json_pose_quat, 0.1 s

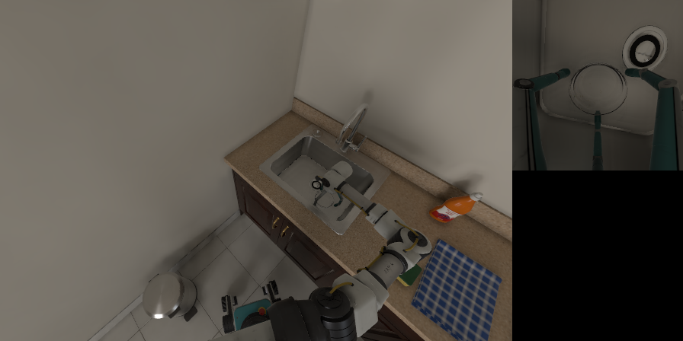R 510 -536 771, 0 0 -100, 26 -97 0, 121, tips 0 -67 200, 58 34 199, -58 34 199. Base. Head -15 55. Camera 107 -30 1820, 55 -14 -82, -26 -97 -1
{"arm": {"position": [0.510, -0.536, 0.771], "rotation": [0.002, 0.991, 0.132, 0.001], "gripper": 0.121, "thumb": [0.000, -0.067, 0.200], "index": [0.058, 0.034, 0.199], "middle": [-0.058, 0.034, 0.199]}, "base": [0.000, 0.000, 0.000], "head": [-0.263, 0.960]}

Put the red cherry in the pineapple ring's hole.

{"arm": {"position": [0.510, -0.536, 0.772], "gripper": 0.122, "thumb": [0.000, -0.067, 0.199], "index": [0.058, 0.033, 0.199]}}
